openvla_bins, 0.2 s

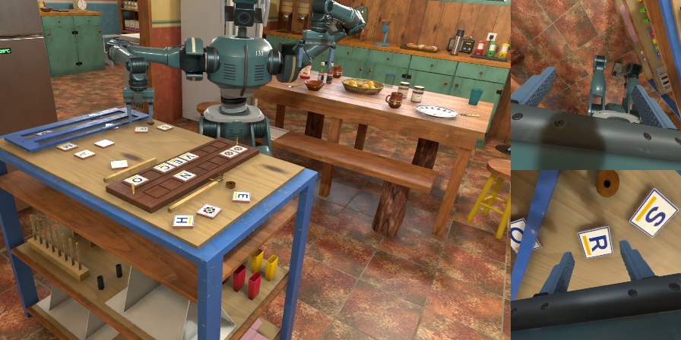R -453 -201 1484, -6 90 43, 98 -3 20, 66. L 227 -405 1441, -7 90 43, -98 3 -21, 110. Base. Camera 557, 7 -90 -43

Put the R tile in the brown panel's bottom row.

128 131 129 128 128 128 154 128 128 128 128 128 128 255 128 128 128
